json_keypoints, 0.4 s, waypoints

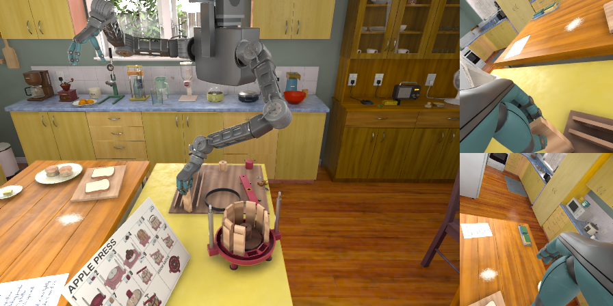R 602 -198 1525, 0 0 -100, 100 0 0, 96, tips 15 -12 123, 21 106 124, 4 106 125, -13 107 122. L 453 185 981, 0 0 -100, -100 0 0, 13, tips 15 -33 124, 24 -60 126, 6 -61 126, -10 -40 63. Base. Camera 1124 1054 1692, -67 -60 -44, -67 74 0
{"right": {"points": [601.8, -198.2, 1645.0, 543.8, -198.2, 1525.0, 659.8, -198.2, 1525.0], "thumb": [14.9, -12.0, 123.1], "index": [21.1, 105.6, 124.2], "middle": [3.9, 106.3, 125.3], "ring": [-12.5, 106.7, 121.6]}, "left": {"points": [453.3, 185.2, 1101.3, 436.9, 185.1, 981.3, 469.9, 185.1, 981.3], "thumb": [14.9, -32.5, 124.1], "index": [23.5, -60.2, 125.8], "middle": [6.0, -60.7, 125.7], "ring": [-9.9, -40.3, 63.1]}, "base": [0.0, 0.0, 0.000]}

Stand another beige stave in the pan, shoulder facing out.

{"left": {"points": [456.5, 198.5, 1125.6, 446.6, 198.8, 1005.6, 466.6, 200.1, 1005.6], "thumb": [15.9, -46.5, 120.2], "index": [22.5, -51.2, 122.8], "middle": [6.2, -53.6, 122.5], "ring": [-9.9, -40.3, 60.1]}}
